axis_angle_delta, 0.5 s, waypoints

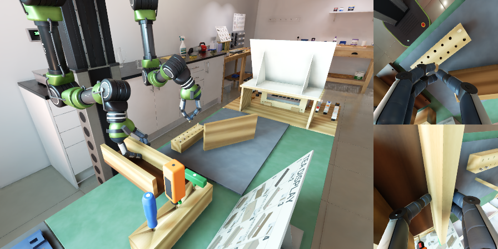R 434 -175 116, 28 38 -88, 0 92 40, 13, tips 0 -16 146, 12 13 146, -12 15 147. L 442 110 153, -5 -1 -100, 72 70 -4, 0, tips 0 8 145, 12 -9 147, -12 -3 145. Base. Camera 932 -538 534, -55 70 -46, 79 61 -1

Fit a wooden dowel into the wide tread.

right position: 0.0 0.0 0.0; rotation: 1.00 0.02 -0.01 0.2; gripper: 0.0; thumb: 0.0 0.6 -0.2; index: 0.0 -0.5 -0.2; middle: 0.0 -0.7 -0.2
left position: 8.3 -14.7 -4.2; rotation: -0.09 0.05 -0.99 27.5; thumb: 0.0 -0.4 -0.2; index: 0.0 0.7 -0.3; middle: 0.0 0.0 0.0
base: 0.0 0.0 0.0
